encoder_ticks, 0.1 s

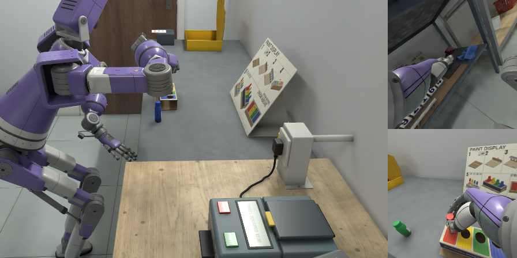R joints 127 27 -84 122 -132 76 -58, 504 93 972, 12 60 -79, 99 -16 2, 14, tips 15 32 124, 24 62 125, 6 61 125, -10 43 56. L joints 71 46 -122 119 -45 -53 96, 245 53 554, 15 -15 -98, -71 67 -22, 29, tips 56 -104 74, 27 -143 97, 4 -153 102, -18 -145 98. Torso joints 306. Base. Camera 127 -1516 1566, 26 84 -47, 96 -28 3
3491,2350,1095,3439,544,2910,1393,14,15,32,124,24,62,125,6,61,125,-10,43,56,2856,2576,659,3398,1537,1447,3137,29,56,-104,74,27,-143,97,4,-153,102,-18,-145,98,306,0,0,2048

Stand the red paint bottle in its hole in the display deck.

3481,2351,1089,3441,530,2906,1396,0,17,43,121,23,55,123,6,57,124,-10,43,56,2856,2575,659,3398,1538,1447,3137,29,56,-104,74,27,-143,97,4,-153,102,-18,-145,98,306,0,0,2048
